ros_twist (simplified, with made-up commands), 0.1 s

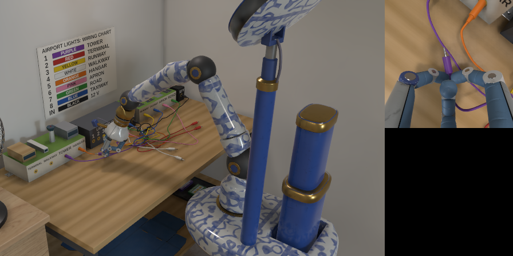R 592 103 34, 28 23 -93, 16 -97 -19, 11, tips 0 -8 135, 10 7 133, 18 -11 95. Base. Camera -516 1185 960, 49 -74 -46, -82 -57 4

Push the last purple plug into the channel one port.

twist: {linear: {x: 0.095, y: -0.094, z: -0.007}, angular: {x: 0.02, y: -0.03, z: -1.39}}
gripper: {position: 0.007}
thumb: {thumb_x: 0.000, thumb_y: 0.000, thumb_z: 0.000}
index: {index_x: 0.000, index_y: 0.000, index_z: 0.000}
middle: {middle_x: 0.000, middle_y: 0.000, middle_z: 0.000}
cmd_vel: {linear: {x: 0.000, y: 0.000}, angular: {z: 0.00}}
